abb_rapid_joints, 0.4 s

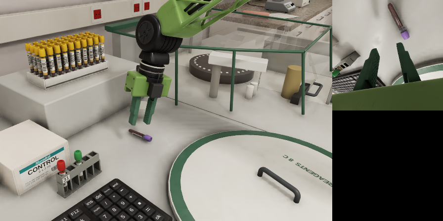R joints 1 48 80 17 49 8, 1015 42 68, 8 22 -97, -32 -92 -24, 36. Torso joints 729. Camera 575 569 479, 49 -73 -47, -82 -58 4
MoveAbsJ [0.8,48.0,79.6,17.3,49.4,7.7], vmax, fine, tool0;
g_MoveTo 35.9;
Set_torso [729.4];

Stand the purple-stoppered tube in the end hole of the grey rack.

MoveAbsJ [0.1,46.1,86.9,8.1,33.9,1.3], vmax, fine, tool0;
